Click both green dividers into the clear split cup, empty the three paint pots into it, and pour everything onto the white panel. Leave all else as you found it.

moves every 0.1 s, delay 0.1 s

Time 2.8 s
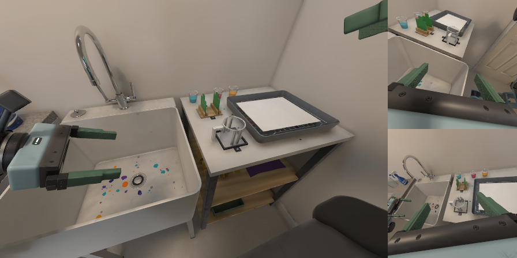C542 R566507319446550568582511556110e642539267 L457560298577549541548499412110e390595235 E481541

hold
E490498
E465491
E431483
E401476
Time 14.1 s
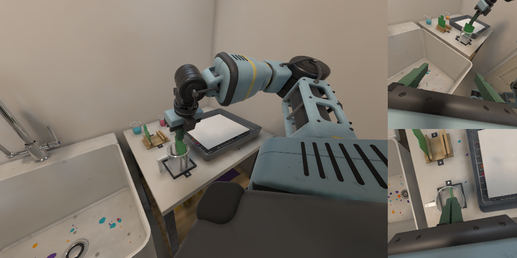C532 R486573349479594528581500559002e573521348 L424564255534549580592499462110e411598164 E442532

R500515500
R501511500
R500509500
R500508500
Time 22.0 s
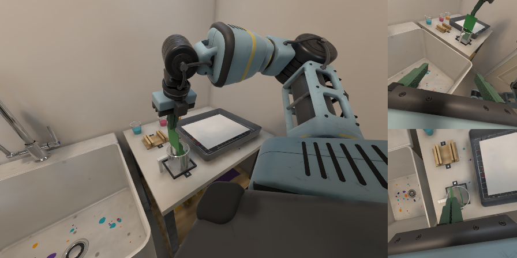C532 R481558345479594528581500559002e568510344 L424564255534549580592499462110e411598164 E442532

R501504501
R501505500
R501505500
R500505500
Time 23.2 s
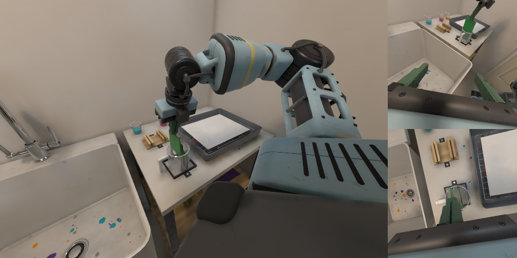C532 R482563346479594528580500559002e569512346 L424564255534549580592499462110e411598164 E442532

R500519500
R500527500
R500530500
R500527499
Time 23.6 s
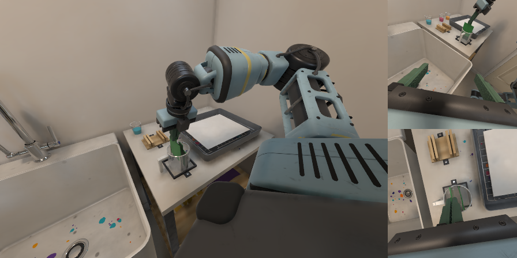C532 R482571346479594528580500559002e568514347 L424564255534549580592499462110e411598164 E442532

R500521500
R501515500
R501511500
R500508500
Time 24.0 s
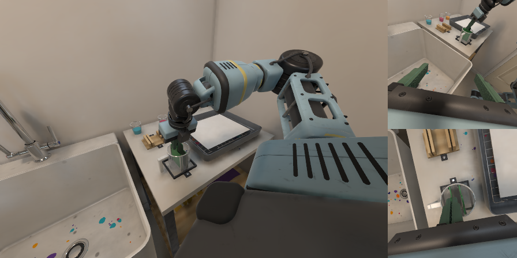C532 R482580345479594528580500560002e567517348 L424564255534549580592499462110e411598164 E442532

R500508500
hold
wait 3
R500504500
R500502500
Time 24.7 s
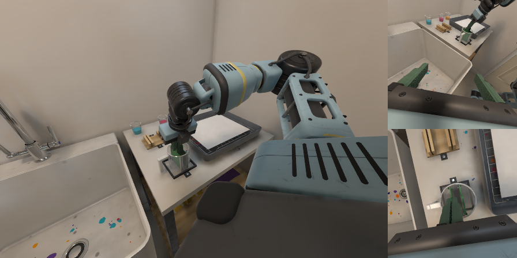C532 R482581346479594528580500560002e567517349 L424564255534549580592499462110e411598165 E442532

R500499500
R500496500
hold
hold
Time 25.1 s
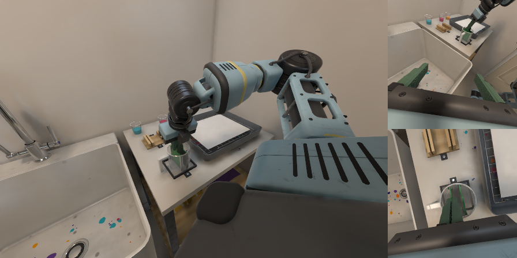C532 R482580345479594528580500560002e567517348 L424564255534549580592499462110e411598164 E442532

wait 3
R500501500
R500502500500500500510
R500502500
hold
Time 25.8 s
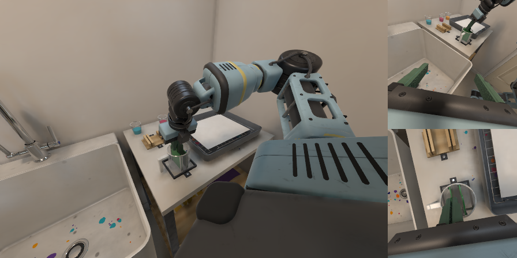C532 R482580345479594528580500560012e567517348 L424564255534549580592499462110e411598164 E442532

hold
R500499500
R500492500
R499484501
R493477506501500501500e499495498
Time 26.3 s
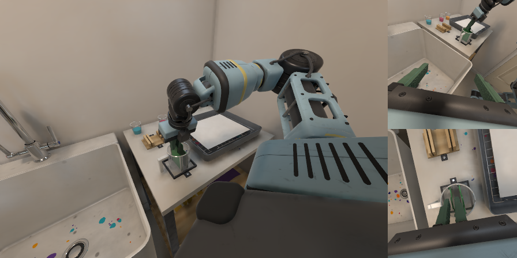C532 R482577346479594528580500559012e567516348 L424564255534549580592499462110e411598164 E442532

R485476514503499502540
R473487527506498504540
R461498538508497507540
R456506542508497508540
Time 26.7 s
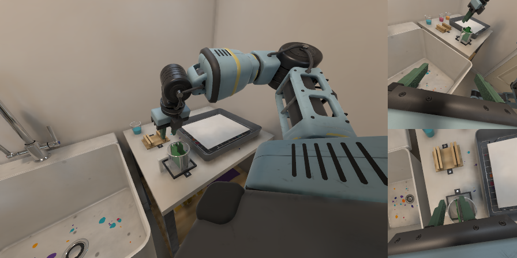C532 R471571356473590534579500562047e561512348 L424563255534549580592499462110e411598165 E442532

R456509543509497508527
R456511543509497508500
R456511543509497508500
R456511543510497508500
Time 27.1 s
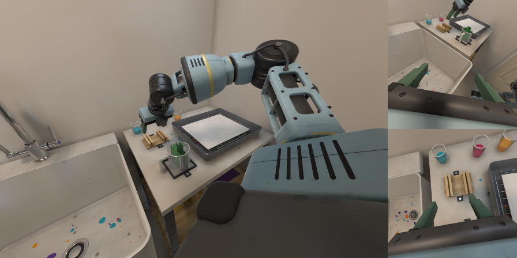C532 R454574372463583542576501564074e551512349 L424563255534549580592499462110e411598165 E442532

R456511542510496508500e465512505
R458511539509496507500
R462512536507497507500
R469513530506498506500
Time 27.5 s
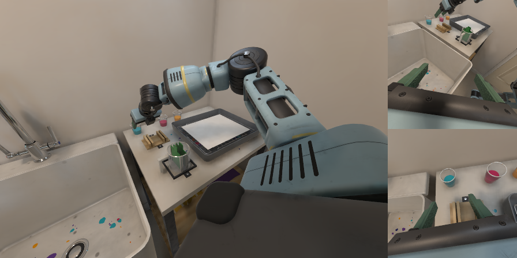C532 R434580391452572551573500569074e533518350 L424564255534549580592499462110e411598164 E442532

R477513524505499504500
R485513516503499503500
R490513509
R496509505501500501500
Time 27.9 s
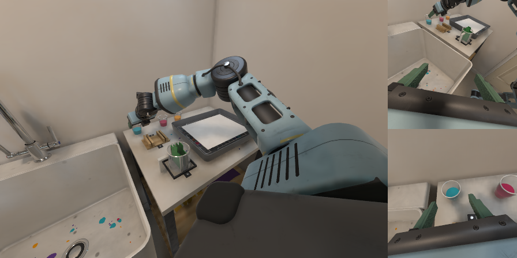C532 R426585398448567553572500570074e525523350 L424564255534549580592499462110e411598164 E442532

hold
R500500500
hold
R499501501500500500496
R497505504
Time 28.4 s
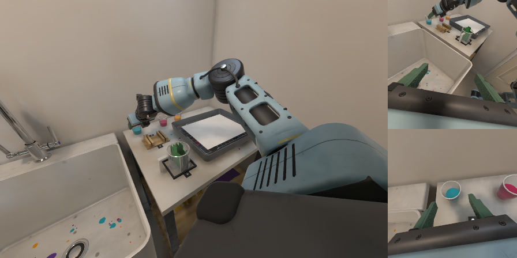C532 R426586399448567553572500570074e524523350 L424564255534549580592499462110e411598164 E442532

R493510506500500500492e492513502
R489515509e487518502
R487518513500500500497e486521501
R487516513
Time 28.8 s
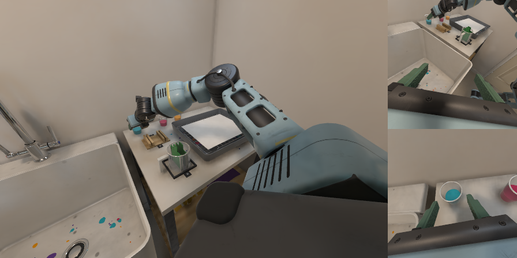C532 R423590401448567553572500569066e521527351 L424564255534549580592499462110e411598164 E442532

R489516511
R491511509
R493508507
R497504504
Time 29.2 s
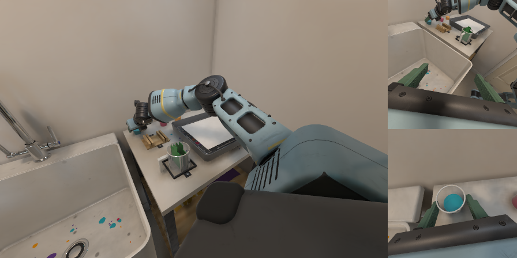C532 R418596406448567553572500570063e515534350 L424564255534549580592499462110e411598164 E442532

hold
R500500500
R500500500500500500483
hold
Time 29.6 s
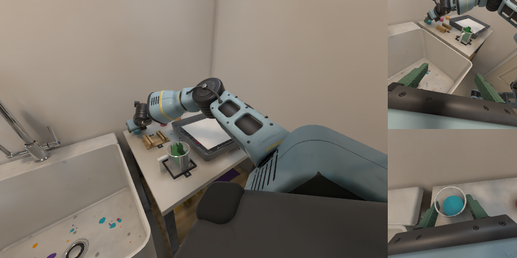C532 R418597407448567553572500570058e513535350 L424564255534549580592499462110e411598164 E442532

hold
hold
hold
hold
R500491500
